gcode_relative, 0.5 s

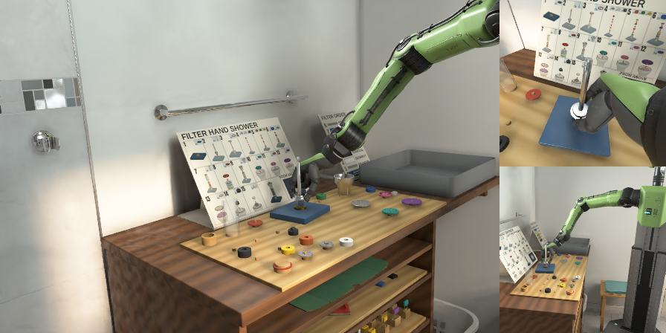R 358 -607 67, 41 16 -90, 37 -93 0, 21, tips 14 22 124, 16 72 125, 6 44 68, -10 41 60. Base. Camera 914 514 427, -33 -92 -21, -93 35 -6

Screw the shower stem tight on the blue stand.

G91 G1 X-1.3 Y1.9 Z-0.4 A3.1 B-10.0 C-39.7 S6.2
M100 (middle) 0.0 1.1 -4.3
M100 (ring) 0.0 1.8 -3.1
